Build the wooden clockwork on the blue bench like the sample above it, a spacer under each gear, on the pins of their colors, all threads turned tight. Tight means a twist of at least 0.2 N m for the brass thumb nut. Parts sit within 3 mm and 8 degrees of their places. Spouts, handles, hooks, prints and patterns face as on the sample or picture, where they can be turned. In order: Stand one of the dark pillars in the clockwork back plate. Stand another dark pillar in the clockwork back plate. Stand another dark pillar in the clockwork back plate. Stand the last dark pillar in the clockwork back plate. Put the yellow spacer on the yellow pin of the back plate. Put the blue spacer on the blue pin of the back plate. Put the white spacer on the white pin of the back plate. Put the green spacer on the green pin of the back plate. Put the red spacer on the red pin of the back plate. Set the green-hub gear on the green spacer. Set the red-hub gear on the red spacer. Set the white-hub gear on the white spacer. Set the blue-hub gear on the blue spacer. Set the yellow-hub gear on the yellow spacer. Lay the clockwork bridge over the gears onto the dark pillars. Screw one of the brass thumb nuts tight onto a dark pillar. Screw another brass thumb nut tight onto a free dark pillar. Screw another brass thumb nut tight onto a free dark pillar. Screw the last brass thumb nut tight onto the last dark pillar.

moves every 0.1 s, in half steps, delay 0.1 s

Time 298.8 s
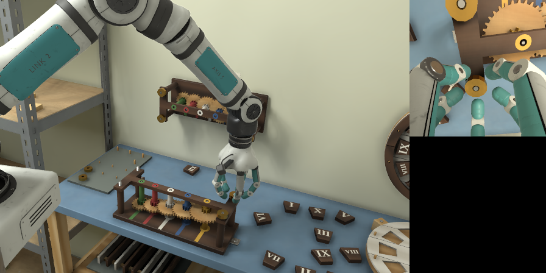C526 R528637460500600500482500598039t500472647i526492647m516522646r484522646l474492646e460511421

R498500499500402500500t500505500
R497498498500436500500t500505500i495502500m497497500r503497500l504501500
R497498498501476498500t500505500i495502500m498497500r503496500l504501500
Rt500501500i495502500m498496500l504501500
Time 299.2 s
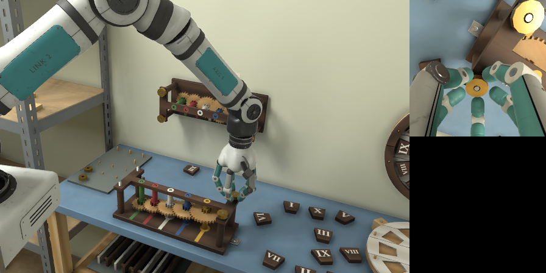C526 R529637460500600500430500572030t500478647i521493647m513519646r486519646l477493646e460511421

Ri495502500m498496500r503496500l504501500
R498498499500506500500i499500499m497496500r503496500l504501500
R498498499500540500500i500500499m497496500r503496500l499500500
R498498499500578500500t500505498i493502497m497497498r502496498l504501498
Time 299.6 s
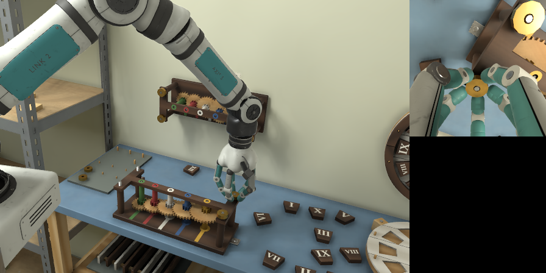C526 R529637460500600500434500576025t500478647i520494647m512516647r489516647l479493647e460511421

R498498499500596500500t500512494i483506491m492490492r507489492l514504492
R497498498500600500500t500518490i476508485m486483485r513482485l523507486
R497498498500600500500t500519489i474508483m485481484r515480483l525508484
R497496498500600500500t500518490i475507484m486482486r515481484l525507485
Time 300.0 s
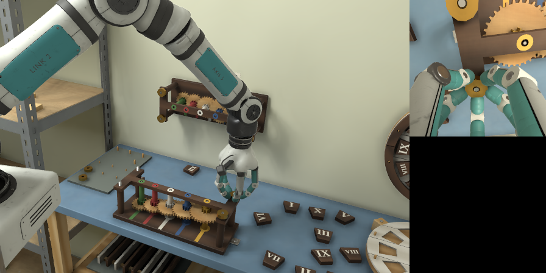C526 R529638460500600500501500600021t500480646i517495646m510514645r489514646l480494646e460511421

R497496498500602500500m487482486
R497496498500602500500i476506485l525505485
R497496498500596500500r516481484
R495496496500588500500
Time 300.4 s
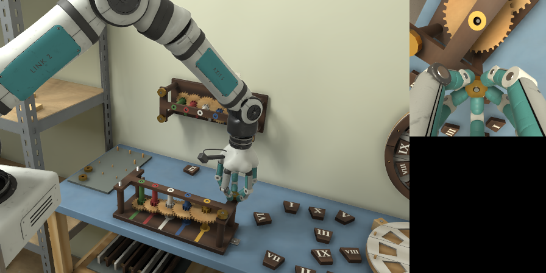C526 R529638460500600500570500571021t500480646i517496646m510514645r489514646l480495646e460511421

R494496498500580500500
R494496498500574500500i475505485m486482486
R494496498500570500500
R494496498500568500500
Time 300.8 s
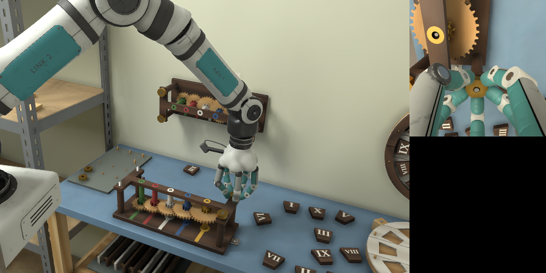C526 R529638460500600500598500518021t500481646i517496646m510514645r489514646l480495646e460511421

R494496498500568500500
R494496498500568500500
R493496500500568500500
R493496500502568501500t500516491i475504485l525504485
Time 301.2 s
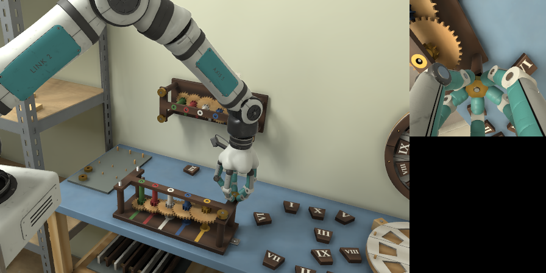C526 R529638460500600500594500467021t500481646i517496646m511514646r489515646l480495646e460511421

R493496500502568501500
R494496501499568502500
R494496501499568502500m484482485
R494496501500568500500
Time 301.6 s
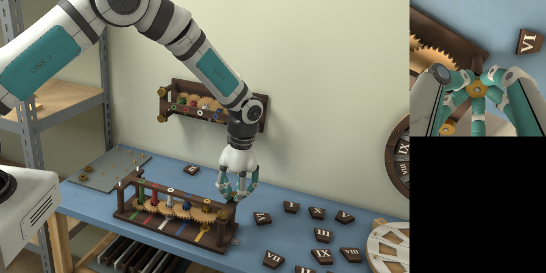C526 R529638460500600500565500424021t500481646i517495646m512514646r490515646l481495646e460511421

R494496501500568500500
R494496501500570500500
R494498501500570500500m481484485r512478484l524502486
R496498502500568500500
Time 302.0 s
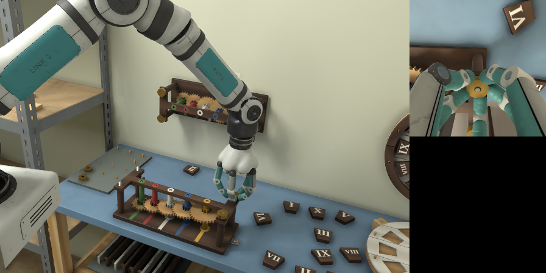C526 R529638460500600500518500402022t500481646i517493647m514513646r493517646l482496645e460511421

R496496502500568500500i475509484m478485484r510476484l523500487
R496496502500570500500i476511484r508476484l524498487
R494498501500570500500i478514484m478486484r506475484l525495486
R493496502500570500500t500516491i480518485m477488485r503474485l526491486
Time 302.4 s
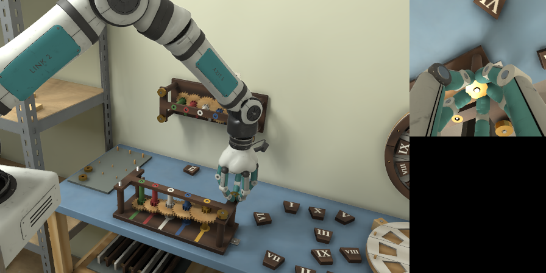C526 R529638459500600500467500406021t500481646i514488646m514511645r497517645l481500645e460511421

R495496504500570503500i481520484r502473485l526489486
R496496502500570503500i481521484m476489485r501473485l526488486
R496496502500556500500i482523485r499472485l526488486
R498498499500488500500t501516491i483524485m475490486r498471485l527486486
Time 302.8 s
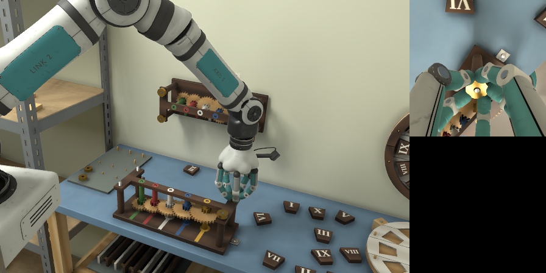C526 R529638459500600500426500433020t500481646i513488646m514510645r498518644l481500645e460511420

Ri483526484m475491485r497470484
R497498500
Rt501516491i483525484m477489486r499470484l528491484
hold
Rt501513493i485518488m485489489r502477488l522498488
R496496502t500504498i495505497m494497497r501493497l508499497
Rt500499500i501500500m500501500r499500500l500499500
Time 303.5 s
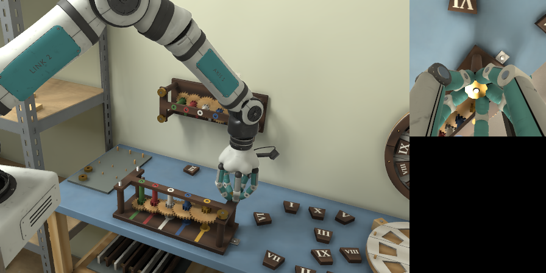C526 R529638459500600500434500425020t500481646i514489646m512512645r495517645l480495646e460511420

Rr499500500l500499500
R497494500t500499500i501501500m499501500l499498500
R497486500r498499500
R497478498500494500500t500497499i502501499m500502499r497501499l497498499
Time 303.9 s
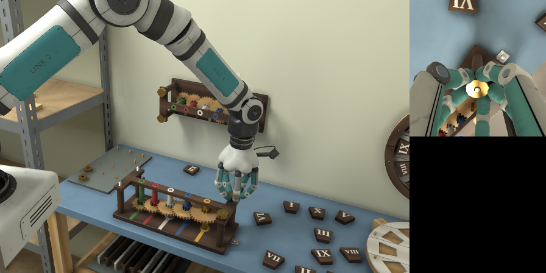C526 R529637460499600500433500426025t500479646i516488647m514514646r495520646l479494646e460511420

R497482498500456500500t500495500i508501499m502505499r493503499l496498500
R498492499501416498500i509501500m502506500r492503500
R498496499501400498500i507502501r493502502
R497496498500398500500m501503502
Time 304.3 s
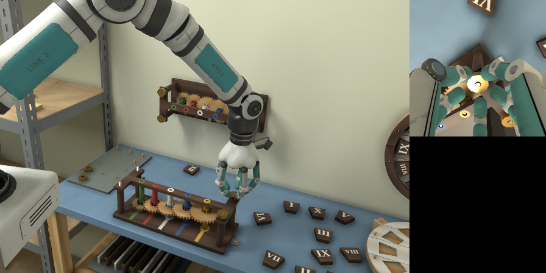C526 R529635460500600500470500405034t500474646i523490646m515519645r488522645l476492646e459510420

R497494498500398500500m500502501r498500501
R498494499502398501500t500499500
R498496499502396501500m500501500
R500498497500396500500i500501500r499500500
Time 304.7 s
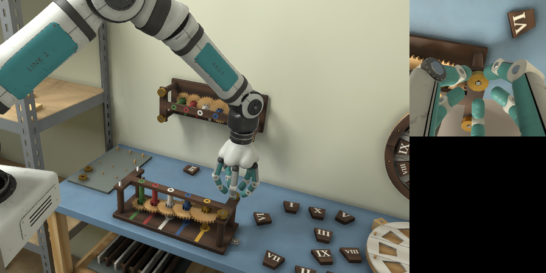C526 R529634460499600500546500411037t500474646i525491646m515521646r485522647l475492646e459509420

R497496498501398498500
R497494498503398500500
R498494499500398500500
R498496499500396500500
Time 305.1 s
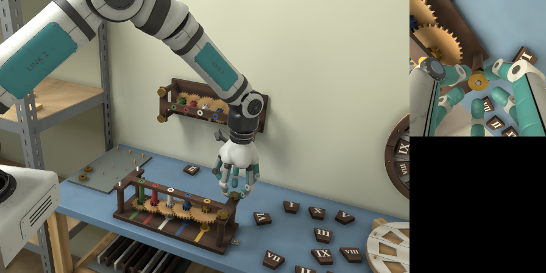C526 R529634460500600500595501470038t500473646i525492646m516522647r484522647l475492646e459509420

R498496499500396500500
R498496496500398500500
R497496498501398498500
R497496498503398500500
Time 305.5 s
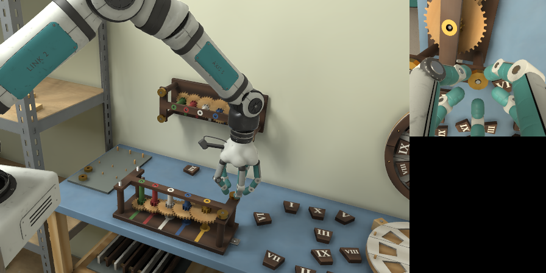C526 R529633459500600500588500547038t500473646i525492646m516522647r484522647l475492646e459509420

R498494499500396500500
R498494499500396500500
R498496499500408500500
R498498499500446500500
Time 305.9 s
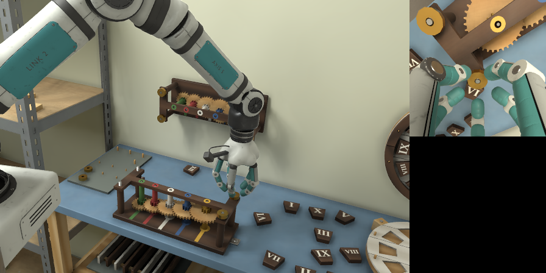C526 R529633460499600500529500596038t500473646i525492646m516522647r484522647l475492646e458509419

R497498498500482500500
hold
hold
hold
R497496500
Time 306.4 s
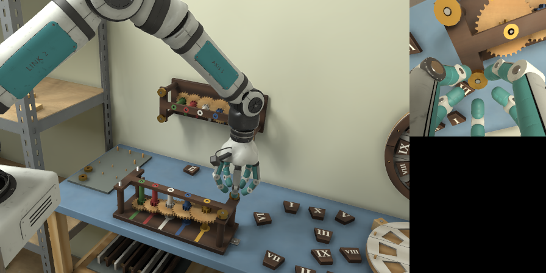C526 R529633459499600500514500599038t500473646i525492646m516522647r484522647l475492646e458509419

R490488503501492498500
R480480507501482498500
R451484525500474500500
R422494544500468500500
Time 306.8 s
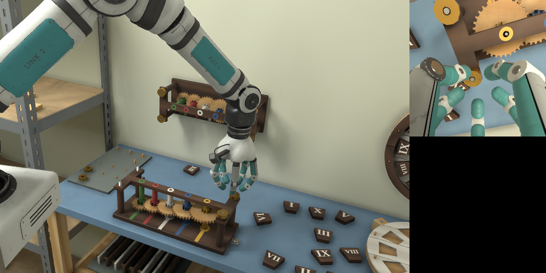C526 R526630461500600500505500600038t500473646i525492646m516522647r484522647l475492646e456507419

R409498551500464500500
R407498550500464500500
R408498548500464500500
R407498550502464501500
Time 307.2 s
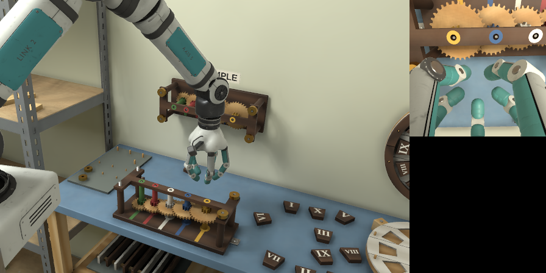C526 R506630473500600500478500597038t500473646i525492646m516522647r484522647l475492646e447502423

R407498550502464501500
R410498550500464500500
R409500551500464500500
R409500551502464501500
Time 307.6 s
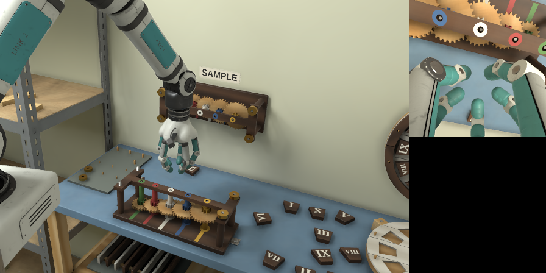C526 R486631484501600500451500587038t500473646i525492646m516522647r484522647l475492646e438498428

R410498550502462501500
R410498550502462501500
R409498551500464500500
R409498551500464500500
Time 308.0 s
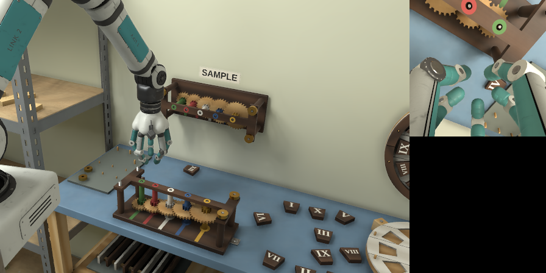C526 R465631496501600500428500570038t500473646i525492646m516522647r484522647l475492646e429497432

R410500550502464501500
R410500550500464503500
R410498550499464502500
R410500550500464500500
